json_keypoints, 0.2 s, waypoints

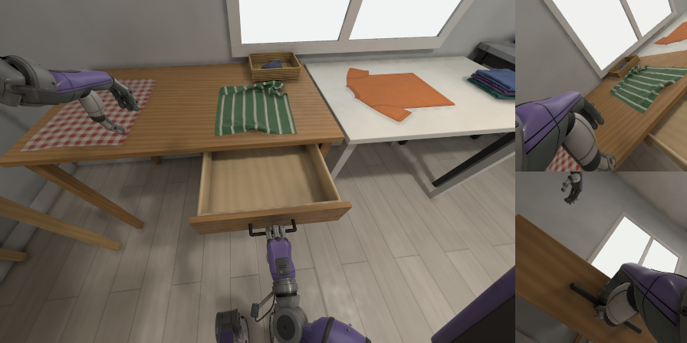R 333 -65 707, 81 0 -58, 58 -1 81, 0, tips 15 43 123, 21 53 126, 3 50 124, -13 56 121. L 537 259 1014, 21 -5 -98, -95 25 -21, 52, tips 15 -13 124, 21 -81 125, 4 -80 125, -12 -81 121. Base. Head -6 54. Camera 173 -8 1260, 58 -6 -81, -10 -99 0
{"right": {"points": [235.2, -64.3, 776.2, 327.2, -64.6, 698.5, 338.8, -64.7, 714.8], "thumb": [15.1, 43.0, 123.0], "index": [21.2, 53.1, 125.9], "middle": [3.4, 50.2, 124.3], "ring": [-12.9, 55.9, 121.1]}, "left": {"points": [512.0, 265.0, 1131.3, 502.6, 267.4, 1006.4, 570.8, 249.7, 1021.7], "thumb": [15.0, -13.3, 124.2], "index": [20.8, -80.5, 125.1], "middle": [4.0, -80.3, 125.2], "ring": [-12.1, -80.8, 121.5]}, "base": [0.0, 0.0, 0.000], "head": [-0.105, 0.942]}

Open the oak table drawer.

{"right": {"points": [197.4, -62.3, 777.5, 289.1, -62.6, 699.4, 300.8, -62.7, 715.7], "thumb": [20.2, 72.8, 107.1], "index": [18.6, 29.6, 114.9], "middle": [4.9, 42.3, 119.9], "ring": [-12.2, 51.1, 119.1]}, "left": {"points": [511.0, 265.2, 1131.8, 501.6, 267.7, 1006.8, 570.0, 250.0, 1022.2], "thumb": [15.1, -13.3, 124.2], "index": [20.6, -80.6, 125.6]}, "head": [-0.106, 0.942]}
